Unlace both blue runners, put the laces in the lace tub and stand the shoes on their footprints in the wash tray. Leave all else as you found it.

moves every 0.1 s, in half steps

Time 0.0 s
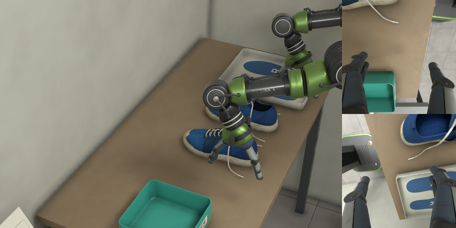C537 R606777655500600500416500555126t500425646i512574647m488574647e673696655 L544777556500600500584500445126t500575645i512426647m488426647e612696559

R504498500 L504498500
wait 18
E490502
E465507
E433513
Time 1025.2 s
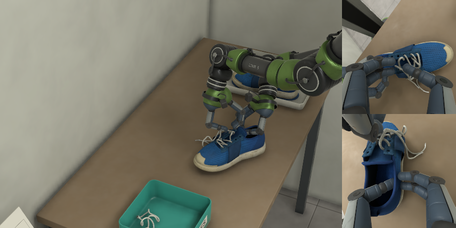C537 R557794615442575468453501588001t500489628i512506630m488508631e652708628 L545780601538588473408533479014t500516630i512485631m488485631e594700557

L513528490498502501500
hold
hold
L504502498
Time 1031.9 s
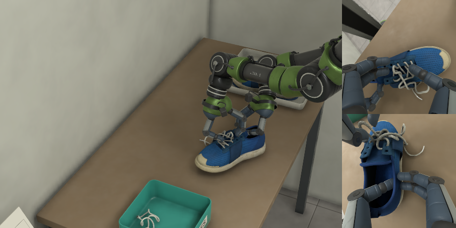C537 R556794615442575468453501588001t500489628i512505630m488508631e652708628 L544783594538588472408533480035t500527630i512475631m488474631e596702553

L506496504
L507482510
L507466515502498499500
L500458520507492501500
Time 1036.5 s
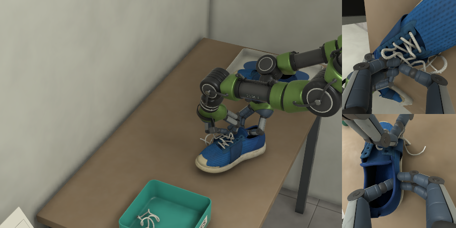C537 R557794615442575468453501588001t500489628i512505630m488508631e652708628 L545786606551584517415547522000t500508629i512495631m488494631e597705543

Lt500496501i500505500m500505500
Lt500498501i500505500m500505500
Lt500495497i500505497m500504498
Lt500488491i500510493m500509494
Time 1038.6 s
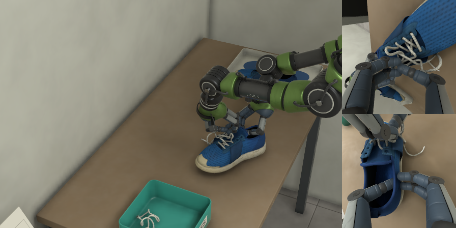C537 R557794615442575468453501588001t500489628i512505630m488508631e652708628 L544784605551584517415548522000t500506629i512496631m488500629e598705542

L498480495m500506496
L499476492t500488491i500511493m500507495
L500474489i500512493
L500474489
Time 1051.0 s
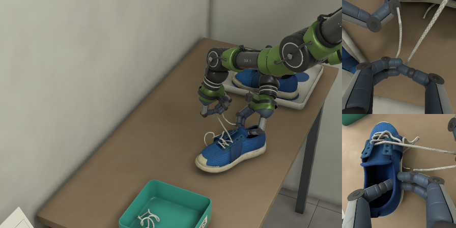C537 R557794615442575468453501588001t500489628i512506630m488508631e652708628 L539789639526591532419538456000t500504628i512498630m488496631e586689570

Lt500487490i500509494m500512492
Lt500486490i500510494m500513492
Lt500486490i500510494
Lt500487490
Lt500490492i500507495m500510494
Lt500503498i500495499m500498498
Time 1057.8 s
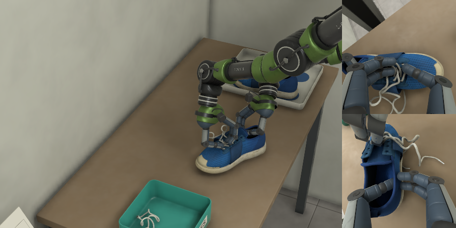C537 R557794615442575468452501588001t500489628i512505630m488508631e652708628 L541789593545584471416529453012t500514629i512486631m488485631e582690566

L488496492
L490496492t500502501m500503499
L490494493t500498500
L490494493t500498499
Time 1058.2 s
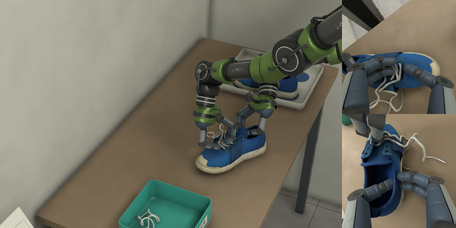C537 R557794615442575468452501588001t500489628i512505630m488508631e652708628 L539789592545584471416529453015t500517631i512486631m488484632e581689565

L492492493t500498499m500505498
L490492492m500506497
L491490491
L489488490m500507496
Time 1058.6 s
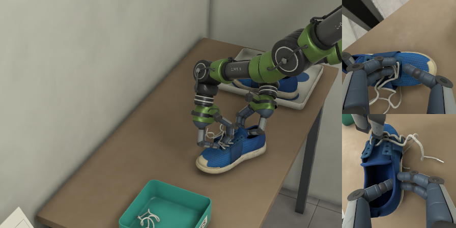C537 R557794615442575467452501588001t500489628i512505630m488508631e652708628 L538788591545584471416529453014t500516630i512486631m488483633e580689565

L491486489m500508496
L491488491m500509495
Lm500502499
Lm500497501
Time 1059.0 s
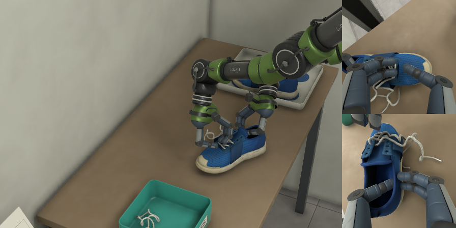C537 R557794615442575467452501588001t500489628i512505630m488508631e652708628 L537786590545584471416529453011t500516630i512486631m488490629e581690563

Lm500496502
hold
hold
hold
L497484497503500501500t500508500i500491500m500491501
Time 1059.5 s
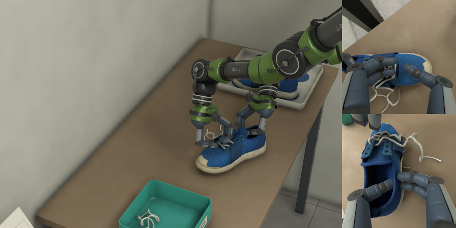C537 R557794615442575467452501588001t500489628i512505630m488508631e652708628 L537786590545584471416529453012t500516630i512486631m488486630e581690563

L493470494507498501500t500511500i500489500m500488500
L497464499514494502500
L502466505524490505500t500505500m500494500
L508470514533488505500
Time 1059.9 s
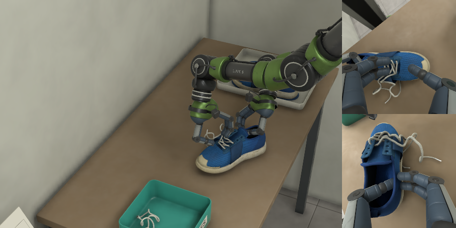C537 R557794615442575467452501588001t500489628i512505630m488508631e652708628 L536782590545587478417531453033t500526630i512476631m488476630e585696557

L513472518538486507500
L514474520541484508500
L514476522543484507500
L514476522543484507500
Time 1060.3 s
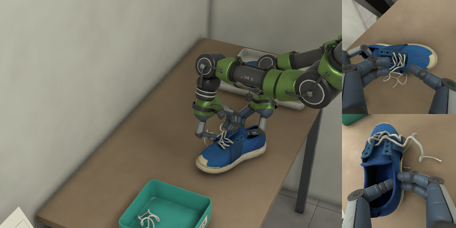C537 R557794615442575467452501588001t500489628i512505630m488508631e652708628 L538777594541591504420538454034t500526630i512475631m488475631e593703548

L514478522540486506500
L510482517528490505500
L507490510517494503500
hold
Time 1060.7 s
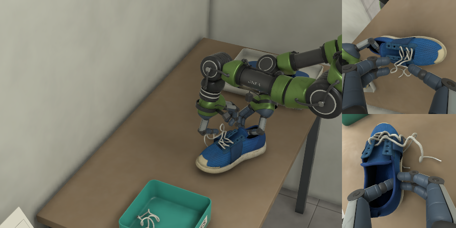C537 R557794615442575467452501588001t500489628i512505630m488508631e651708628 L539775597538590520421543456034t500526630i512475631m488475631e599706542

hold
hold
hold
L513514490493488503500t500491500i500509500m500509500
L525528482487478506500t500498499i500502499m500502499
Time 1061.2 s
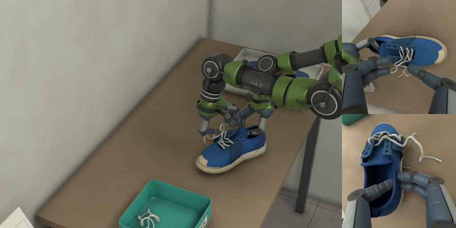C537 R557794615442575467452501588001t500489628i512505630m488508631e652708628 L540776597537591520422542453027t500523630i512478631m488478631e600706541

L533540476484472507500t500492496i500506498m500506498
L534544478484474507500t500495500i500505500m500505500
L530544484485480507500t500496501i500504501m500504501
L525542491490486502500t500497502i500504501m500504501
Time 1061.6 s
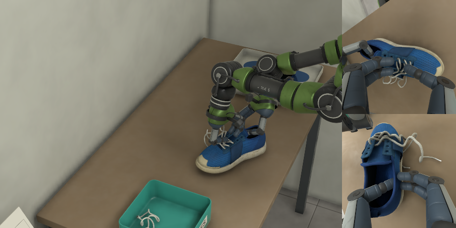C537 R557794615442575467452501588001t500489628i512505630m488508631e652708628 L545783593531594517428535440017t500517629i512483631m488483631e604707540

L517538499i500502500
L514536502t500493496i500506497m500506497
L509524505t500498500i500503500m500503500
Lt500495497i500504498m500504498
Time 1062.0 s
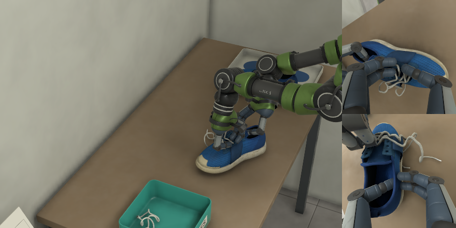C537 R557794615442575467452501588001t500489628i512505630m488508631e652708628 L546788594531594516429534438009t500513628i512487629m488487629e604707540

Lt500502502i500499501m500499501
Lt500501501i500500501m500500501
Lt500502502
Li500500501m500500501
Lt500496501i500505500m500505500
hold
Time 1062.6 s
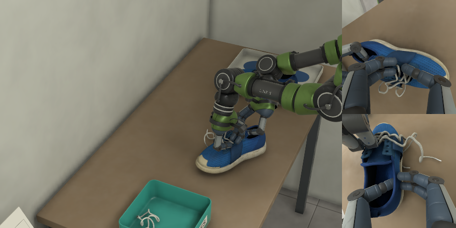C537 R557794615442575468452501588001t500489628i512505630m488508631e651708628 L547788594531594516429534438008t500513629i512488631m488488631e604707540

Lt500495500i500505500m500505500
Lt500495500i500505500m500505500
Lt500495500i500505500m500505500
Lt500501500i500505500m500505500
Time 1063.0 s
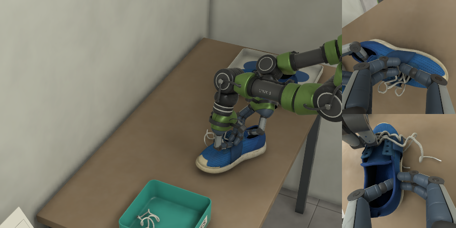C537 R557794615442575468452501588001t500489628i512505630m488508631e652708628 L546788594531594516429534438000t500508630i512495631m488494631e604707540

Li500505500m500506500
Lt500499499i500502500m500504499
Lt500494497i500501498m500502497
hold
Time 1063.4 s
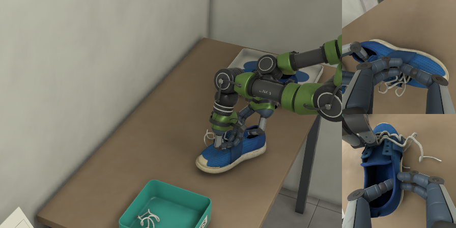C537 R557794615442575468452501588001t500489628i512505630m488508631e652708628 L546788594531594516429534438000t500509629i512498630m488496631e604707540

Lm500502498
L498496501i500501499m500503498
L495490502t500496498i500502499m500504498
L490486507t500495498
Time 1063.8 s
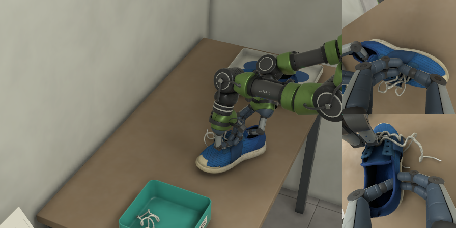C537 R557794615442575468452501588001t500489628i512505630m488508631e652708628 L546788594531594516429534438000t500507629i512497629m488495631e604707540

L485484511t500495497i500503499m500505498
L479484516t500495497
L472484521t500494496i500504498m500506497
L466484526
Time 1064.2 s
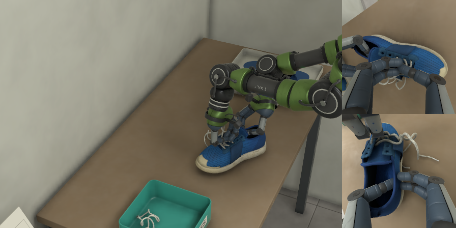C537 R557794615442575468452501588001t500489628i512505630m488508631e652708628 L543785597531594516429534438000t500506628i512498629m488495631e601706543

L468486526t500493496i500504498m500507496
L478490519t500493496
Lt500493495i500505497
Lt500493495m500508495
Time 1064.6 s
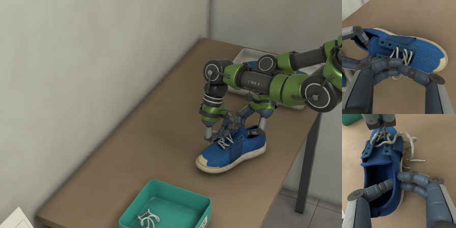C537 R557794615442575468452501588001t500489628i512505630m488508631e652708628 L539784599531594516429534438000t500504628i512498629m488496631e597704546

Lt500492495i500506497
Lm500508495
Lt500491494i500506496m500508495
Li500507496m500509495
L502500499
Lt500498496i500500498m500502497
Lt500511500i500488501m500489500
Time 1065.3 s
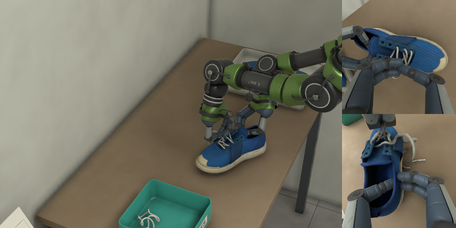C537 R557794615442575468452501588001t500489628i512505630m488508631e652708628 L539784599531594516429534438000t500505628i512498629m488496630e597704546

Lt500516501i500482501m500481500
Lt500521502i500479502m500480501
Lt500515502i500484502m500485501
Lt500508501i500491501
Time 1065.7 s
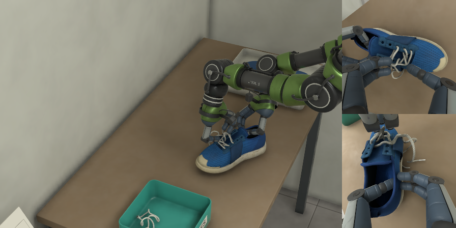C537 R557794615442575468452501588001t500489628i512505630m488508631e652708628 L539784599531594516429534438028t500524629i512479630m488478630e597704546

Li500496500m500497500
hold
L504500500
L507496501
L508482503
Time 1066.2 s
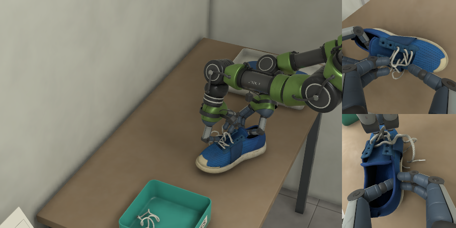C537 R557794615442575468452501588001t500489628i512505630m488508631e652708628 L539784599531594516429534438034t500526630i512475631m488475630e597704546

L506466504501502502500
L500456500504508500500
L498456495510518498500
L497464488515528493500
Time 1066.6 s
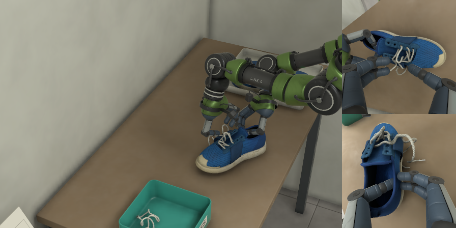C537 R557794615442575468452501588001t500489628i512505630m488508631e652708628 L540778600531594517427535441034t500526630i512475631m488475630e599705544

L497474484518534492500
L497482488515526493500
L499490492
L501496497504506500500
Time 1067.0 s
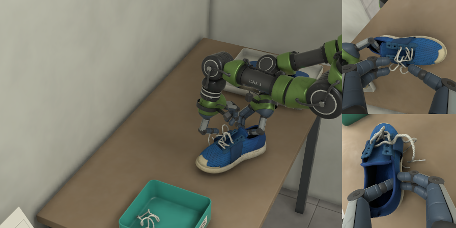C537 R557794615442575468452501588001t500489628i512505630m488508631e652708628 L539775598537591519421542456034t500526630i512475631m488475630e600706542

hold
hold
hold
L511510500494512505500t500491500i500508500m500508500
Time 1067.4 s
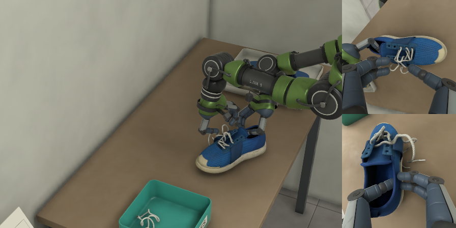C537 R557794615442575468452501588001t500489628i512505630m488508631e652708628 L539775598537591520420542457034t500526630i512475631m488475630e600706541

L519520498486524513500t500498499i500501500m500501500
L527528497481534517500t500492496i500506498m500506498
L529532496480536520500t500495500i500505500m500505500
L527534497484530518500t500496501i500505500m500504500
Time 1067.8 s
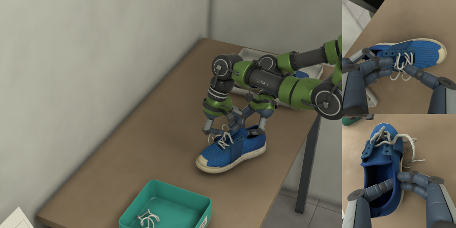C537 R557794615442575468452501588001t500489628i512505630m488508631e652708628 L543779597531595505410531468019t500518628i512482630m488481630e603707541

L523538498489522514500t500497502i500504501m500504501
L519542498t500499500i500501500m500501500
L515540500497506503500t500493496i500505498m500506498
L511530500t500499500i500502500m500503500
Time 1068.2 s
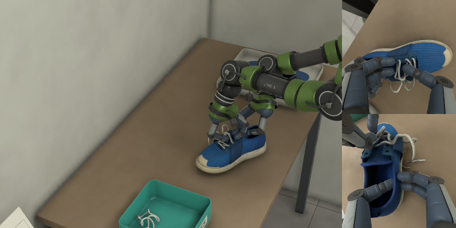C537 R557794615442575468452501588001t500489628i512505630m488508631e652708628 L545785596527596499407526473014t500515628i512484630m488484630e606707541

Lt500496498i500503499m500503499
Lt500502502i500499501m500499501
Li500500501m500500501
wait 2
Lt500496500i500505500m500505500
hold
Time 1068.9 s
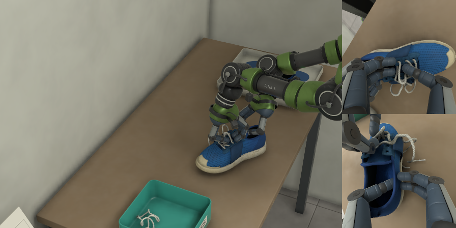C537 R557794615442575468452501588001t500489628i512505630m488508631e652708628 L546787596527596499407525474011t500514629i512487631m488487631e606707541

Lt500495500i500505500m500505500
Lt500496500i500505500m500505500
Lt500496500i500505500m500505500
Lt500496500i500505500m500505500
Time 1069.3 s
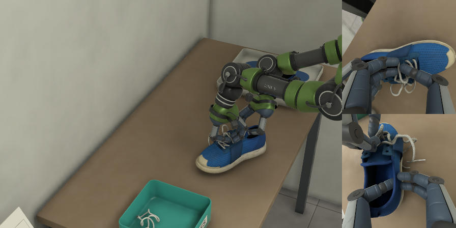C537 R557794615442575468452501588001t500489628i512505630m488508631e652708628 L546787596527596499407526474000t500509629i512492631m488492631e606707541

Lt500495500i500505500m500505500
Lt500495500i500505500m500506499
Lt500495500i500505500m500506499
Lt500496497i500503498m500505497
Lt500489491i500508494m500510493
Lt500483486i500513491m500515489
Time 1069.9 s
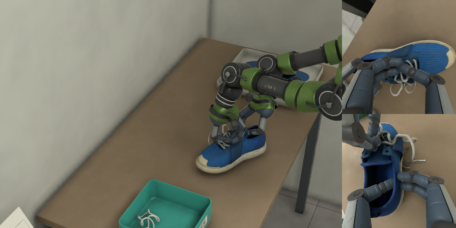C537 R557794615442575468452501588001t500489628i512505630m488508631e652708628 L546787596527596499407526474000t500506630i512498630m488495632e606707541

Lt500482486i500513491m500516489
hold
Li500511493m500514491
Lt500486489
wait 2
L500498500
L497494499
L495486498
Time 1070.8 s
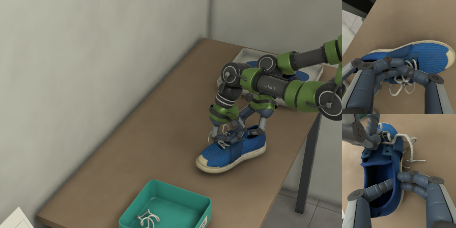C537 R557794615442575468452501588001t500489628i512505630m488508631e652708628 L546787596527596499407526474000t500503628i512501629m488497631e606707541

L491478500
L485472500
L477468504
L465466509
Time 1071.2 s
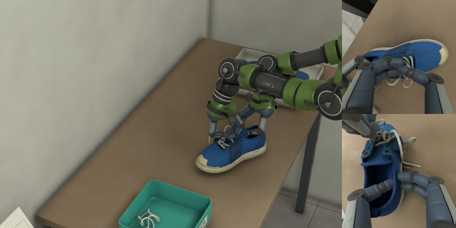C537 R557794615442575468452501588001t500489628i512505630m488508631e652708628 L543783596527596499407526474000t500503628i512501629m488497631e605707542

L454468519
L455476518
L469486514
hold
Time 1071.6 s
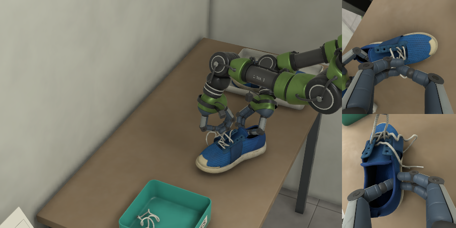C537 R557794615442575468452501588001t500489628i512505630m488508631e652708628 L537779599527596499407526474000t500503628i512501629m488497631e600705545

hold
L500498500
hold
Li500510493
L502500499t500494494i500502496m500506494
L504502498t500511500i500487501m500490499
L506504499t500521502i500480502m500483500
